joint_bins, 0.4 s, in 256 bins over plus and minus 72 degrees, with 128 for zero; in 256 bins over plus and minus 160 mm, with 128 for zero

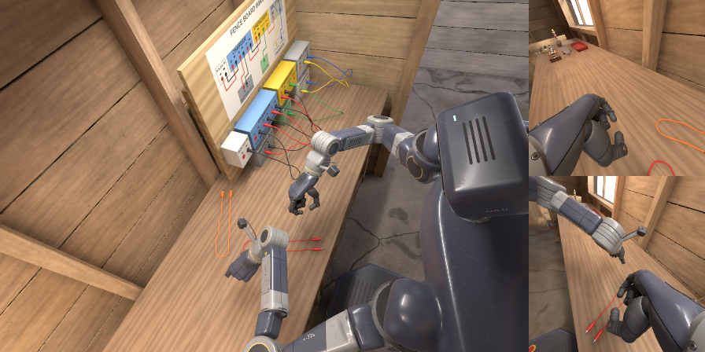R joints 48 64 -72 115 84 -73 24, 379 -28 226, -30 31 -90, 71 70 0, 11, tips 17 29 106, 17 65 108, 6 44 74, -10 40 66, -21 39 59. L joints 36 74 -100 97 31 -96 146, 554 197 115, 42 -13 -90, -30 -95 0, 10, tips 18 -29 106, 17 -65 108, 7 -43 74, -10 -40 66, -21 -39 59. Torso joints 635. Base. Camera 201 355 1047, 37 -46 -81, -89 -43 -16

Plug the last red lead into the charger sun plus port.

113 121 122 103 143 122 77 30 128 128 128 128 128 128 128 128 128 128 128 128 128 128 128 128 128 128 128 128 128 128 28 128 128 128 128 128 128 128 128 128 128 128 128 128 128 128 128 128 128 128
